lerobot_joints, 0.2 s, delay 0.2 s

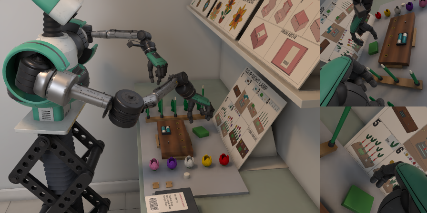R joints 69 6 -79 73 39 -64 46, 549 121 86, 0 -1 -100, 91 42 0, 60, tips 15 11 124, 24 87 126, 7 86 125, -10 41 65, -21 40 59. L joints 115 105 -113 125 105 -59 -27, 355 322 184, -6 -7 -100, -71 70 -1, 12, tips 15 -28 124, 15 -66 125, 6 -44 74, -10 -40 66, -22 -39 60. Torso joints 319. Base. Camera 456 -1187 723, -5 91 -40, 100 4 -2
{"right_j1.pos": 69.4, "right_j2.pos": 5.7, "right_j3.pos": -78.9, "right_j4.pos": 73.3, "right_j5.pos": 38.9, "right_j6.pos": -63.7, "right_j7.pos": 46.0, "right_grip.pos": 63, "right_thumb_x.pos": 15.0, "right_thumb_y.pos": 10.9, "right_thumb_z.pos": 124.5, "right_index_x.pos": 23.5, "right_index_y.pos": 86.7, "right_index_z.pos": 125.6, "right_middle_x.pos": 6.5, "right_middle_y.pos": 85.9, "right_middle_z.pos": 125.4, "right_ring_x.pos": -9.8, "right_ring_y.pos": 40.7, "right_ring_z.pos": 65.3, "right_little_x.pos": -21.1, "right_little_y.pos": 39.6, "right_little_z.pos": 58.9, "left_j1.pos": 114.9, "left_j2.pos": 104.7, "left_j3.pos": -113.4, "left_j4.pos": 124.9, "left_j5.pos": 105.0, "left_j6.pos": -59.1, "left_j7.pos": -27.1, "left_grip.pos": 13, "left_thumb_x.pos": 14.9, "left_thumb_y.pos": -27.6, "left_thumb_z.pos": 124.2, "left_index_x.pos": 15.1, "left_index_y.pos": -65.8, "left_index_z.pos": 125.2, "left_middle_x.pos": 6.4, "left_middle_y.pos": -43.6, "left_middle_z.pos": 74.4, "left_ring_x.pos": -9.9, "left_ring_y.pos": -40.0, "left_ring_z.pos": 66.1, "left_little_x.pos": -21.7, "left_little_y.pos": -39.4, "left_little_z.pos": 59.5, "t1.pos": 319.3, "forward.pos": 0.0, "left.pos": 0.0, "turn_left.pos": 0.0}

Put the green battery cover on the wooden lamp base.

{"right_j1.pos": 68.1, "right_j2.pos": 3.9, "right_j3.pos": -79.1, "right_j4.pos": 68.1, "right_j5.pos": 38.8, "right_j6.pos": -59.7, "right_j7.pos": 43.6, "right_grip.pos": 65, "right_thumb_x.pos": 14.8, "right_thumb_y.pos": 7.8, "right_thumb_z.pos": 124.4, "right_index_x.pos": 23.5, "right_index_y.pos": 85.7, "right_index_z.pos": 125.6, "right_middle_x.pos": 6.6, "right_middle_y.pos": 85.4, "right_middle_z.pos": 125.4, "right_ring_x.pos": -9.8, "right_ring_y.pos": 39.7, "right_ring_z.pos": 65.7, "right_little_x.pos": -21.1, "right_little_y.pos": 38.6, "right_little_z.pos": 60.1, "left_j1.pos": 114.9, "left_j2.pos": 104.7, "left_j3.pos": -113.5, "left_j4.pos": 124.8, "left_j5.pos": 105.1, "left_j6.pos": -59.2, "left_j7.pos": -27.2, "left_grip.pos": 13, "left_thumb_x.pos": 14.7, "left_thumb_y.pos": -26.8, "left_thumb_z.pos": 124.6, "left_index_x.pos": 14.6, "left_index_y.pos": -66.2, "left_index_z.pos": 125.3, "left_middle_x.pos": 6.3, "left_middle_y.pos": -43.5, "left_middle_z.pos": 74.8, "left_ring_x.pos": -9.8, "left_ring_y.pos": -40.7, "left_ring_z.pos": 65.9, "left_little_x.pos": -21.6, "left_little_y.pos": -39.4, "left_little_z.pos": 59.6, "t1.pos": 319.2, "forward.pos": 0.0, "left.pos": 0.0, "turn_left.pos": 0.0}
